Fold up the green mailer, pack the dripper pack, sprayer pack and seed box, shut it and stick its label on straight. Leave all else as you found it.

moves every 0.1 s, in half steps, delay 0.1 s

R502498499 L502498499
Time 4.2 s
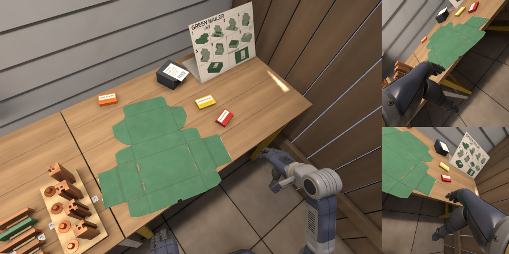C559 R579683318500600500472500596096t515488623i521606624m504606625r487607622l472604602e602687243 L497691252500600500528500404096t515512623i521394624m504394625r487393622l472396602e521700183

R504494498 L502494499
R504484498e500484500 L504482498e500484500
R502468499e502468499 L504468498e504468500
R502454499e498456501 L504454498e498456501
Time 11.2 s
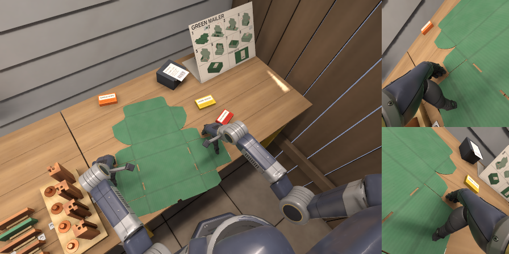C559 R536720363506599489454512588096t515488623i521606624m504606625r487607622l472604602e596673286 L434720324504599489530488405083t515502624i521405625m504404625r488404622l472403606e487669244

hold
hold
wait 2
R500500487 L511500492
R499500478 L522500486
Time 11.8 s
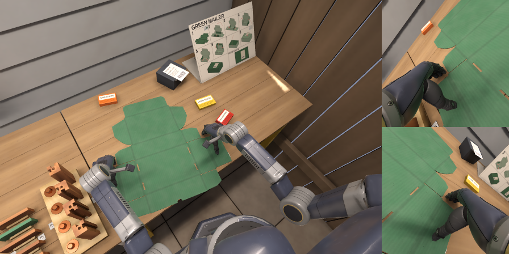C559 R536720363505599490454512588096t515488623i521606624m504607625r487607622l472604602e596673285 L435720323503599489530488405083t515502624i521405625m504403625r488404622l472403606e488669244

R503500485500494500500 L532502476499494498500
R508500498500488500500 L537502468499490498500m500502500e544520480
R511500508498486501500 L542502464497486499500e554522482
R511500512498486501500 L543502463497484499500m500502501
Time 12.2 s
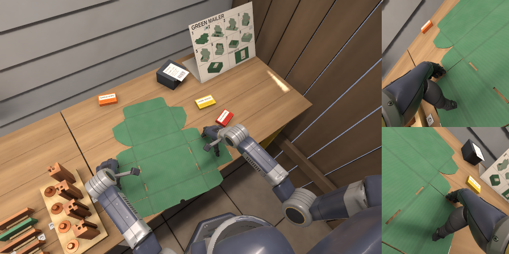C559 R536720360506599490449511585096t515488623i521606624m504607625r487607622l472604602e598674285 L441720318504599490535489407084t515502624i521403625m504403625r488404622l472403606e498674240

R512500514500484500500 L544500464499484498500m500502501
R511500517500484500500 L543500463499484498500
R511500517500484500500 L543502463497484499500e590520524
R512496514500484500500 L540496465497486499500i501502501e584516534
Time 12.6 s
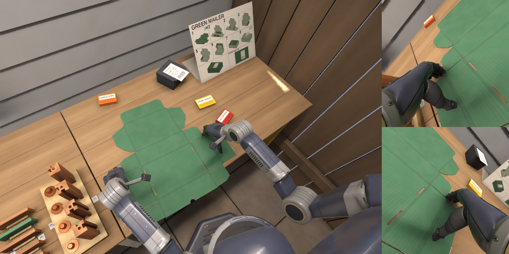C559 R538720364507599491439511578096t515488623i521606624m504606625r487607622l472604602e598674288 L449720310505599491547489412083t515502624i521403625m504404626r488404622l472403606e517679242

R508470514 L520472478497492499500e537506521
R502444512499498498500 L499448494497496499500e484498504
R499452507 L491454500m500499500e471496497
R499476503500500500500 L497476499i499499499
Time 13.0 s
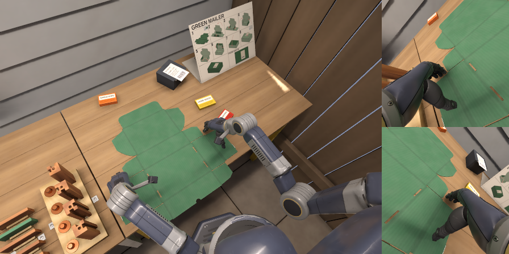C559 R539713367508599491435512575096t515488623i521606624m504606625r487607622l472604602e595672290 L452713307506599490552488415082t515502624i522405626m504405626r488404622l472403606e520679244

L502490499
hold
hold
hold
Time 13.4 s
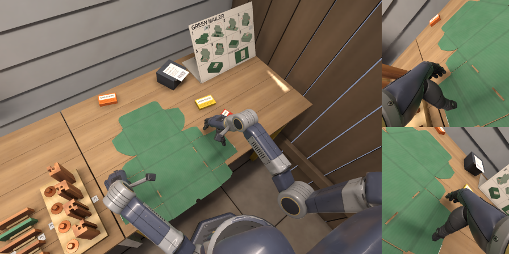C559 R539711367508599491435512575096t515488623i521606624m504606625r487607622l472604602e595672290 L452712307506599490552488415083t515502624i521404625m504404626r488404622l472403606e519679244

hold
hold
L501498497
L501498497
hold
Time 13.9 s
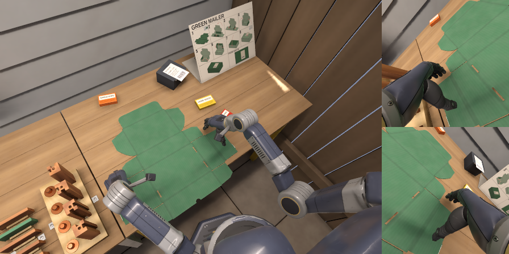C559 R539711367508599491435512575096t515488623i521606624m504606625r487607622l472604602e595672290 L452712307506599490552488415083t515502624i521404625m504404626r488404622l472403606e519679244

hold
R497492449513500511500 L504490516500524500500
R491484400527502524500 L508480535499548498500
R492482381533502527500 L509474538501554497500
R491482379531502528500 L510474540501554497500
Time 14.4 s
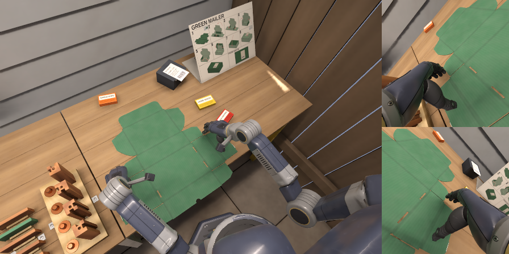C559 R537709354497600504435495576096t515488623i521606624m504606625r487607622l472604602e614679279 L452709312505599488531487406083t515502624i521404625m504404626r488404622l472403606e508677243

R490484382531500528500 L511476542501554497500
R489484383531500527500 L510476543501554497500
R488484381529500528500 L507476542501554497500
R487486380530500529500 L508476539501554497500e426462520
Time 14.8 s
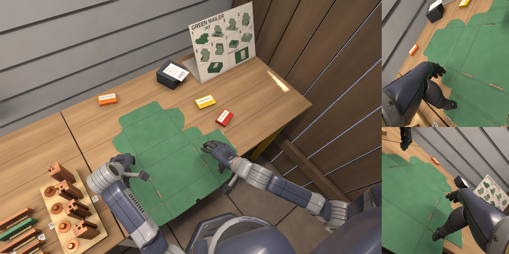C559 R533705330478593528440464571096t515488623i521606624m504606625r487607622l472604602e639679280 L454704321501599486489487401083t515502624i521404625m504404626r488404622l472403606e491671246

R488486381531500528500 L509476538501554497500
R487492389531500527500 L509476538501554497500
R490524428527500524500 L509476541501554497500
R495556471520500521500 L508482539502550499500
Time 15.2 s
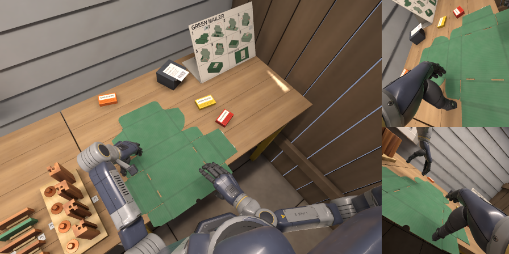C559 R529703307460578549450437560096t515488623i521606624m504606625r487607622l472604602e640679283 L456699330498599487450487415083t515502624i521404625m504404626r488404622l472403606e477662254

R499554494513500511500 L507516526502534499500
R501534497506498506500 L506552511500516500500
R503516496502498504500 L504568503500506500500
R504504498 L502564499
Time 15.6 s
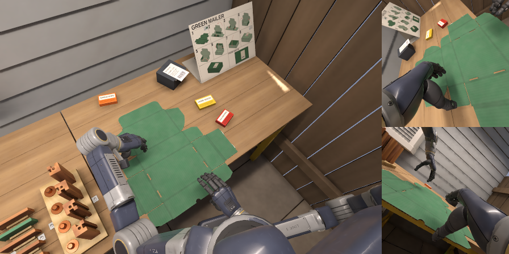C559 R528713305454570555456428554096t515488623i521606624m504606625r487607622l472604602e638679283 L456705335495599487432488428083t515502624i521404625m504404626r488404622l472403606e476660259

L501540497
hold
hold
hold
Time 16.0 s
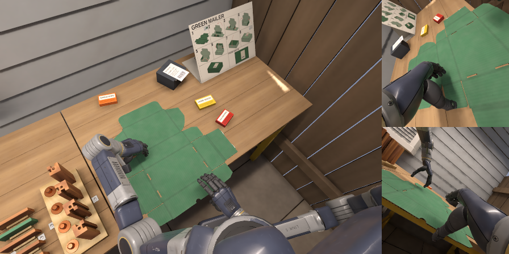C559 R528713305453569555456428553096t515488623i521606624m504606625r487607622l472604602e639679283 L456713335496599488432488428083t515502624i521404625m504404626r488404622l472403606e477661260

L504498498
R501502502 L504500498
R495518512504500503500 L502512499
R487532523506500503500 L502524499
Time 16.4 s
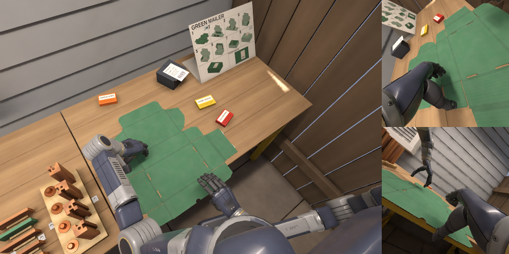C559 R528714307453569556456427553096t515488623i521606624m504606625r487607622l472604602e638679283 L456714335495599488432488428083t515502624i521404625m504404626r488404622l472403606e477661260

R479524532504500503500 L503530501
R475508538 L503528501
R484500525 L504518498
R494498510 L504510498
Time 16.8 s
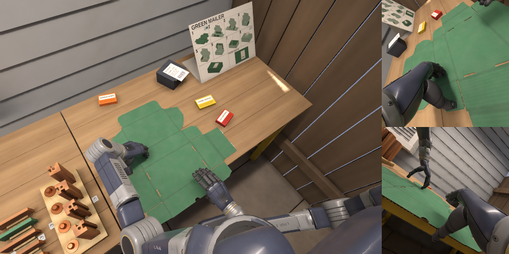C559 R523718314453567557457426552096t515486622i521606624m504606625r487607622l472604602e634680281 L456719335496599488432488428083t515502624i521404625m504405625r488404622l472403606e478662260

R499498503501500502500 Lm500499500
hold
Rt501503501
Rt501504501
R500492500500500500500 Lm501498501
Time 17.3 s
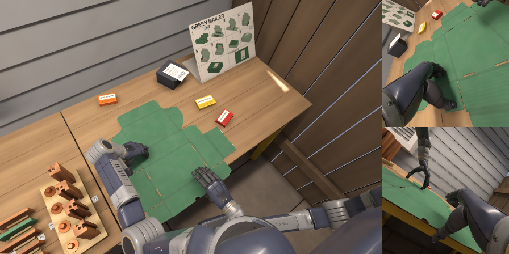C559 R523718314452567557457426551096t515486622i521606624m504606625r487607622l472604602e633680281 L456720335496599489432489428082t515502624i521404625m504405625r488404622l472403606e479662261

R496456505495500496500t501504501 L503504496
R491418512488500491500 Le495496498
R485402522483502486500 Lm501497501
R480400529482500485500t501504502
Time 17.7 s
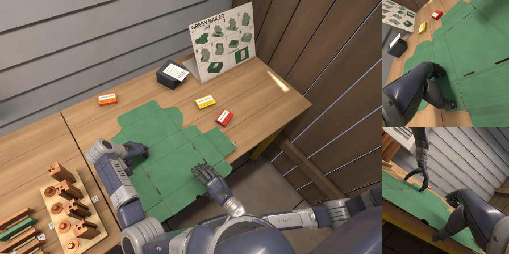C559 R522706316456573553453431556096t515487622i521606624m504606625r487607622l472604602e634680280 L456719335496599489432489428083t515502624i521404625m504405625r488404622l472403606e478662260

R474404535481500483500t501505502
R467408541480500484500
R462416551481500485500t502507502
R456424558482500485500
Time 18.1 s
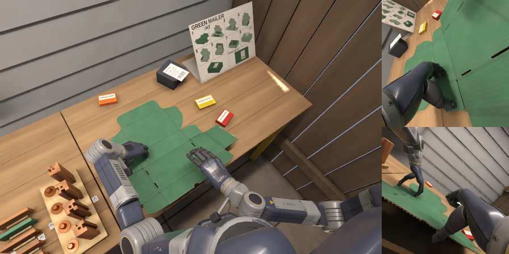C559 R516687324466585541446447565096t514486622i521606624m504606625r487607622l472604602e620680278 L456719335496599489432489427083t515502624i521404625m504405625r488404622l472403606e478661260

R452432563482500485500
R450440566481500485500 Lm500497501
R452450567483500486500
R457462560486500487500t502503501
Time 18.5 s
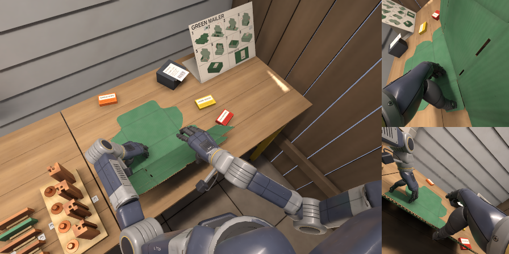C559 R506673338477593528441464572096t515490623i521606624m504606625r487607622l472604602e595673281 L456719335496599489432489427083t515502624i521404625m504404625r488404622l472403606e478662260

R476478536492500493500
Lm500497501
Rt501502500
hold
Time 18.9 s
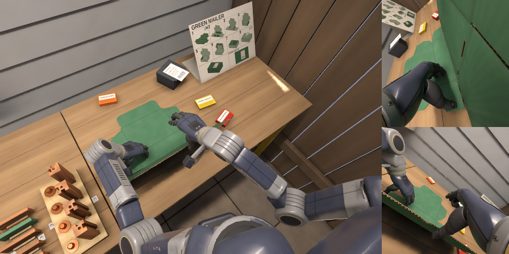C559 R502670344481596523439471573096t516491624i521606624m504606625r487607622l472604602e588669284 L456719335496599489432489428083t515502624i521404625m504404625r488404622l472403606e478662260

R500498500 Lm500496501
R500498500
Rt500501500
hold
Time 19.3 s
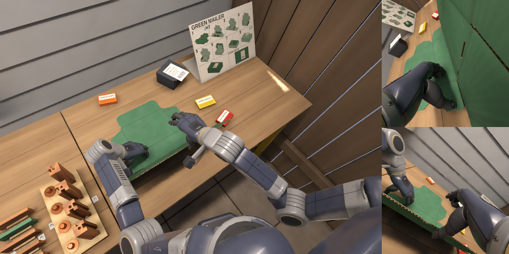C559 R501670344481595523439470573096t516492623i521606624m504606625r487607622l472604602e588669284 L456719335496599489432489427083t515502624i521404625m504404625r488404622l472403606e478662260

R506502494
R528522464505500504500
R549544432508500507500t499500500 L505506497m500496501
R557556421504500503500
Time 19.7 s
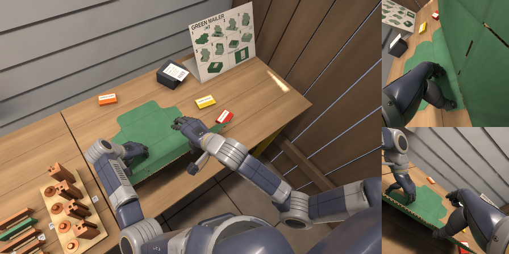C559 R507675337478594526440466572096t516492623i521606624m504606625r487607622l472604602e598674280 L456719335496599489432489428083t515502624i521404625m504404625r488404622l472403606e478662260

R555562425496500497500
R549570435484500488500
R540570444475500479500 L504504498
R525556454469500472500 L504494498
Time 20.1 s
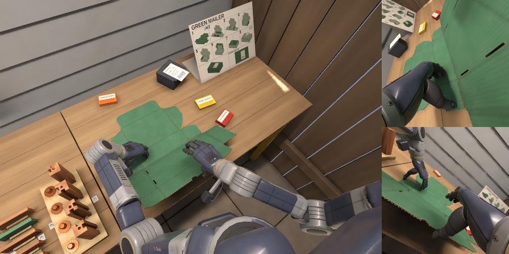C559 R517689322485598517438478575096t515491623i521606624m504606625r487607622l472604602e611678278 L456719335496599489432489427083t515502624i521404625m504404626r488404622l472403606e478662260

R507542462464502467500t500497500 L504478498498498501500
R473536476464506472500 L496442502501492502500m501499500
R443538488469508476500t500497500 L489412504504484500500m500503499
R432540492471508477500 L477406508512470500500
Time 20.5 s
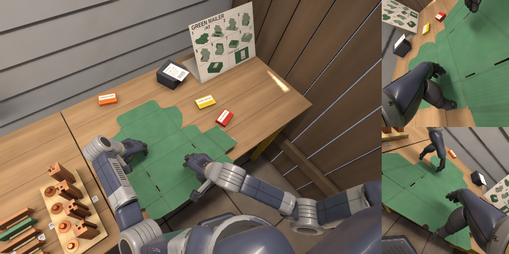C559 R512699315507599491439512579096t515488623i521606624m504606625r487607622l472604602e595673278 L455708336496599490437490423084t515502624i521404625m504402626r488404622l472403606e477661258

R433540491473508480500 L468416513516456500500
R458544486485506490500 L466422516519450501500m500501500e501502481
R488548482497504499500 L466424516519450501500
R505550484500502500500 L473434513516458500500
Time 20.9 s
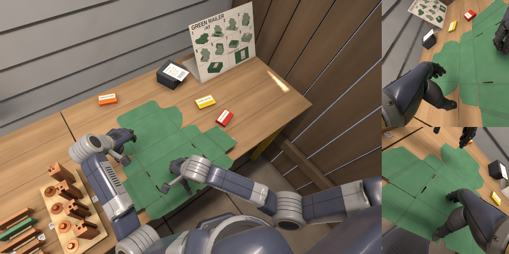C559 R503709312516596478445527579096t515488623i521606624m504606625r487607622l472604602e584666280 L447691340497600502468501405083t515502624i521404625m504404625r488404622l472403606e478662254

R509546491496500497500 L481448511514468501500
R506542494493500495500 L489472506507482501500
R504534498490500494500 L496492502
R502518499
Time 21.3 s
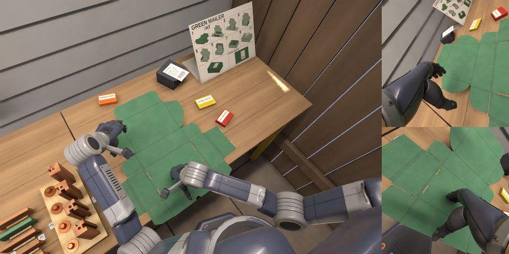C559 R503717311518595473446532578096t515488623i521606624m503604625r487607622l472604602e583666281 L444684342497600508483507402083t515502624i521404625m504404625r488404622l472403606e478662254

R507516496496500497500
R508514493m501504501
Rm501505501
Rm501506501 L497504504
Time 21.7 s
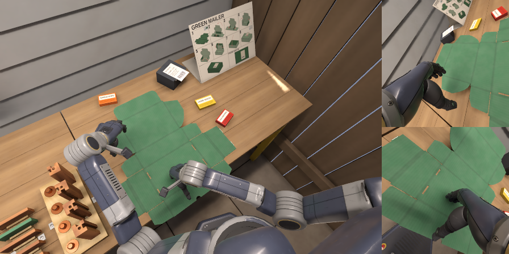C559 R503717311518595474446532578096t515488623i521606624m503603625r487607622l472604602e583666281 L444684342496600508483507402083t515502624i521404625m504404625r488404622l472403606e478662254

L471522530499492498500
Rm502507501 L446542559498482496500
L435552572495480496500
Rm502507500 L435554572495480496500
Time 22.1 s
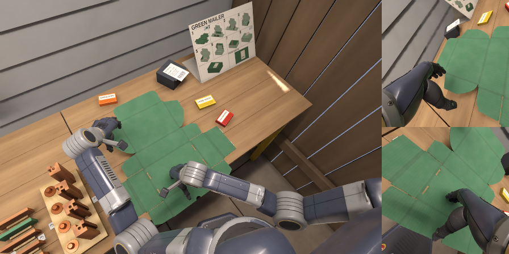C559 R503717311518595474446531578096t515488623i521606624m503603626r487607622l472604602e583666281 L434692352499600505493505400083t515502624i521404625m504404625r488404622l472403606e474657263

Rm502509500 L448550556499484498500
Rm502510499 L466550537500488500500
L482548517
Rm502511499 L496548505
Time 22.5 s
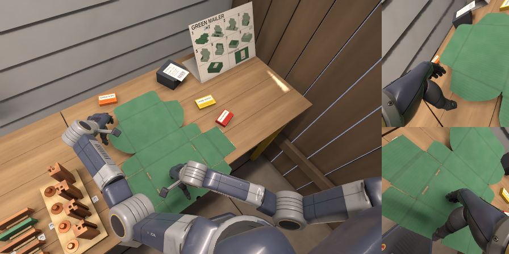C559 R503717311518595474446531578096t515488623i521606624m503603626r487607622l472604602e584666281 L426703361500600503502503400083t515502624i521404625m504404625r488404622l472403606e472651274

Rm503511499 L502548499
Rm503511499 L504544495500502500500
Rm503512499 L509516484498510501500
L516486471496522502500
